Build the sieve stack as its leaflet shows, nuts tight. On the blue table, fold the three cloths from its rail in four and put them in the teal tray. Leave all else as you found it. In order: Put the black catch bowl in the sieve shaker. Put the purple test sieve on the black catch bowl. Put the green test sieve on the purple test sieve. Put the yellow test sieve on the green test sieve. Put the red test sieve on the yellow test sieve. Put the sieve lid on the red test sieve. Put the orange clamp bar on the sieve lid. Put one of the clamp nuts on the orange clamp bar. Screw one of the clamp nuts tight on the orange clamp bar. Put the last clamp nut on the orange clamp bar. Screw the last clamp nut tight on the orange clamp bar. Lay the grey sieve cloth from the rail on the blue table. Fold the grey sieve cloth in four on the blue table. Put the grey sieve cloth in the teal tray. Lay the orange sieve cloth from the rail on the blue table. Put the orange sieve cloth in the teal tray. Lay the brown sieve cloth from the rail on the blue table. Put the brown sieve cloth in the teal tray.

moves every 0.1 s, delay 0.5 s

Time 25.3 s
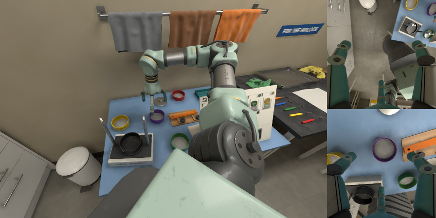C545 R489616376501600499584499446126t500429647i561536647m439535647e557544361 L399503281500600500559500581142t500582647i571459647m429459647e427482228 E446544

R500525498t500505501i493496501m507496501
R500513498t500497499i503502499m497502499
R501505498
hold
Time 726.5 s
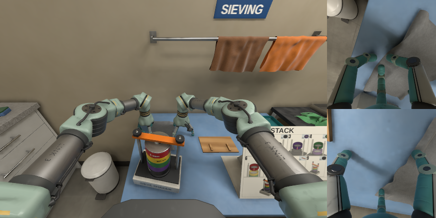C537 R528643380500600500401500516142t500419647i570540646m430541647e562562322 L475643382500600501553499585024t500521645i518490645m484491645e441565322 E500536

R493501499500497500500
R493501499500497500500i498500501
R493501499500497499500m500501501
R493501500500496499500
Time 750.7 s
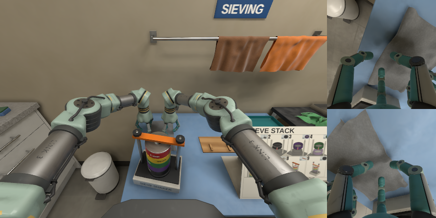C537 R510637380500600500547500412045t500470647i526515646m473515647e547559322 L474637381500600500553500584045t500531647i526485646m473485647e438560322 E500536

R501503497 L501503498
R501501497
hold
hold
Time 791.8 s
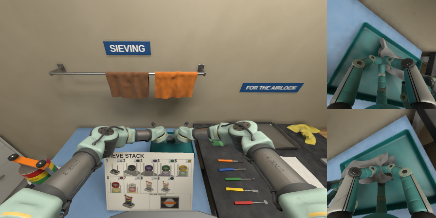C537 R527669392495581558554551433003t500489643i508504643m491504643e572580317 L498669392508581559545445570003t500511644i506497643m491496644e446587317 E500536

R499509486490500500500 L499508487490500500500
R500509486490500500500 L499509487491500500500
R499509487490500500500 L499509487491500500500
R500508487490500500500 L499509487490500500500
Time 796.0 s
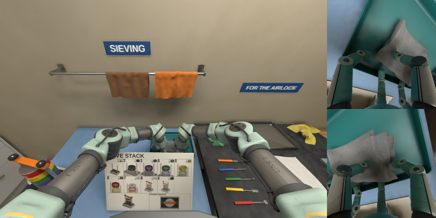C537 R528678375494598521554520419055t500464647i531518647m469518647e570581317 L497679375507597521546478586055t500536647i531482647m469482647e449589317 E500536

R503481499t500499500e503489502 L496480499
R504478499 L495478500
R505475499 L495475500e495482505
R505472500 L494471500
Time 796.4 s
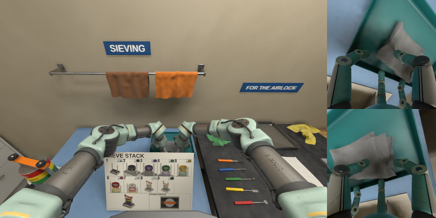C537 R529674375495598521554520419064t500460647i535520647m465520647e572577318 L497674375507597521546478586064t500541647i535480647m465480647e447585318 E500536

R506469501 L493468500
R507466501 L493466500
R507465501 L493465501
R506466501 L493466501
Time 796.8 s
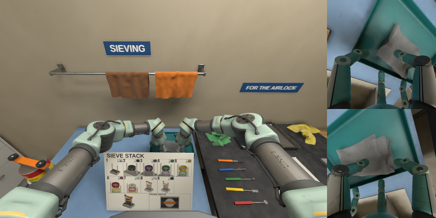C537 R530667375495598521554520419066t500459647i536520647m464520647e575572319 L495668376507597522546478586066t500541647i535480647m464479647e443580319 E500536

R506470501 L494470501
R505476500 L494476501
R503481500 L496481500
R502488499 L497489499
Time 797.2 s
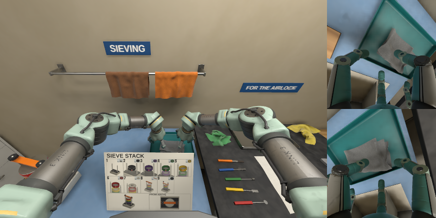C537 R533657376495598521554520419066t500459647i536520647m464520647e579564319 L493657376507597522546478586066t500541647i535480647m464479647e439572321 E500536

hold
hold
L500498498
hold
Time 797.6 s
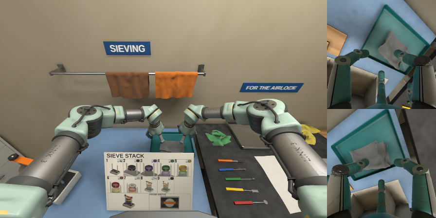C537 R534648377494598521555520419066t500459647i536520647m464520647e581558318 L491648377507597521546478586066t500541647i535480647m464479647e436566321 E500536

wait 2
B500496500
B501486500
B502474499
B503470499
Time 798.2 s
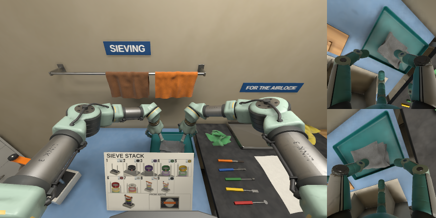C537 R535647377495598521554520419066t500459647i536520647m464520647e582557318 L491647377507597521546478586066t500541647i535480647m464479647e436565321 E500536

B502477499
hold
hold
L487498498500500499500
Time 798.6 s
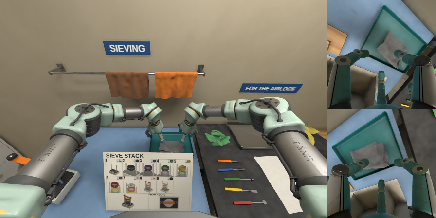C537 R536646377495598521555520419066t500459647i536520647m464520647e585557318 L492647377508597521545477586066t500541647i535480647m464479647e439565322 E500536

hold
hold
hold
hold
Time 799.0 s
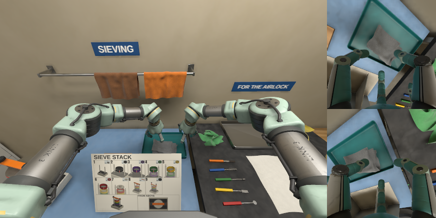C537 R533647377494598520554521419066t500459647i536520647m464520647e577557318 L489647377506598521546478586066t500541647i535480647m464479647e431565321 E500536

hold
hold
hold
hold
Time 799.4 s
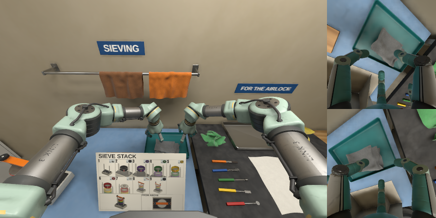C537 R536647377495598521555520419066t500459647i536520647m464520647e583557318 L492647377507597521546478586066t500541647i535480647m464479647e438565321 E500536

hold
R500493498501501500500 L500493498501499500500
R500486498502503501500 L500486498502498500500
R499477498503505501500 L498476499503496500500
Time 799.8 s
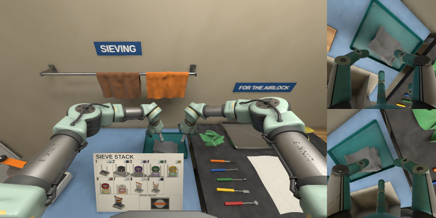C537 R535647377494598521554520419066t500459647i536520647m464520647e581557318 L491647377507598521546478586066t500541647i535480647m464479647e435565321 E500536

R497469498504506501500t500501500i499499500m502499500 L496469499504495500500t500499500i499501500m501501500
R496460499505507501500i499500500m501500500 L494460499505494499500i499500500
R495453500506509501500m501499500 L494454499505492499500
R495449500506510501500m500500499 L494449500506492499500
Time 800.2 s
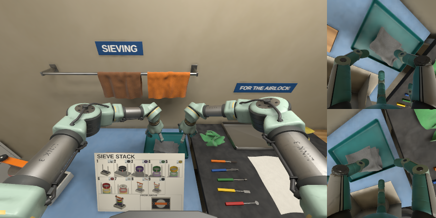C537 R535645377495598521554521418066t500459647i536520647m464520647e582556318 L491645377507597522545477586066t500541647i535480647m464479647e436564321 E500536

R495448500506510501500t500501500i499499500m502499500 L495447501506491499500t500499500i499501500m501501500
R497447500506510501500m501500500 L495447501507491499500m501500500
R497447501507510501500 L495447501506491500500m501500500
R496447501507510501500 L496447501506491500500
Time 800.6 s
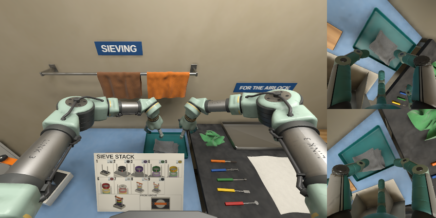C537 R534633377495596527546526415064t500460647i535520647m465520647e584548317 L489633378506596528539472588064t500540647i535480647m465480647e431555321 E500536

R496446502507510501500i499500500m501499500 L497446501506492500500t500499500i499500500m501501500
R496444502506509502500t500501500 L497444502507493499500
R497442502506508503500 L497442502507494498500
R497439502506507503500t500505499i494496499m506497499 L497438503506494497500t500495499i494503499m506503499
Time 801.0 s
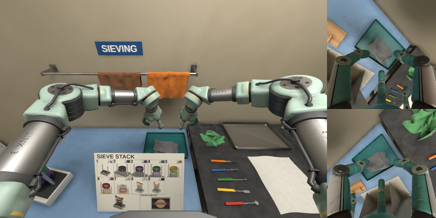C537 R533615378498594535535534413062t500460647i534520647m467519647e586537314 L487615379503593536529465589063t500540647i534480647m466480647e428544319 E500536

R498436503506507503500t500502500i498499500m501500500e495469488 L497436503506495497500t500499500i500501500m501500500
R498435505507507503500t500505499i494496498m507496498 L497435504506495497500t500494499i493504499m507504499
R498436505507507504500t500499500i500500501m499500500 L498436504506495497500t500499500i500501500m501500500
R498439506507506504500t500500501i501501501 L498439505506495497500t500501500i501500500m499500500
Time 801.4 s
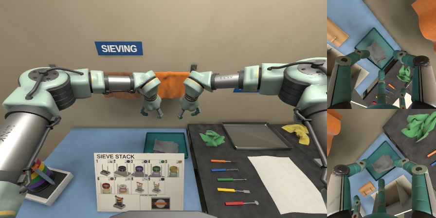C537 R531596380500590543524541412061t500461647i534520647m467519647e585526311 L486596380501590543520458588061t500539647i533480647m467481647e427532317 E500536

R498444507506506504500i502501501 L498445506506495497500t500501501i502499501
R498452508506506503500 L499453507507495497500
R499460510506506503500 L499460508507495497500
R499469512506505503500 L499468511506496498500
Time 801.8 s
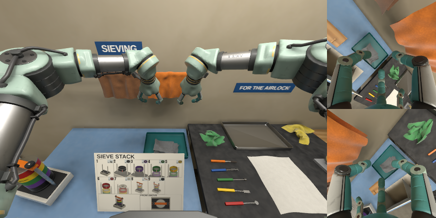C537 R531574382500587550515549414051t500465646i529517646m472516646e584515306 L486574382501587549513451586051t500534646i529483646m472483646e427521313 E500536

R499474515505504502500 L499474515505497499500
R499480520504503502500 L500480520504498499500
R500483523504502502500 L500483523504498499500
R500488524504502502500 L500487524504498499500
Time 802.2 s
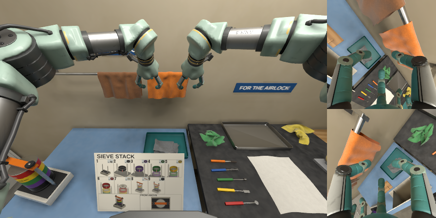C537 R530557385500583556507556417055t500464647i531518647m469517646e582508304 L485557385501583556506444583055t500535647i531482647m469483646e428514310 E500536

R501491522 L500491522
R500494517503501500500 L500494517503499499500
R500496512 L500496512
R500497506502501500500 L500498506
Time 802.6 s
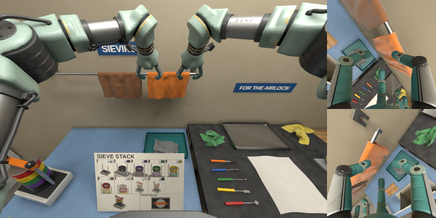C537 R530549392500580560502560420055t500464647i531518647m469517646e578508305 L485549392500580560502440580055t500535647i531482647m469483646e433512310 E500536

hold
hold
R500499498
hold
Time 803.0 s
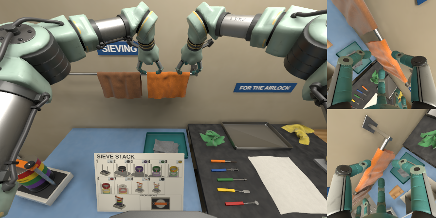C537 R530547399500578562500562422055t500464647i531518647m469517646e574509306 L485547399500578562501438578055t500535647i531482647m469483646e438514311 E500536

L499499498
hold
hold
hold
hold
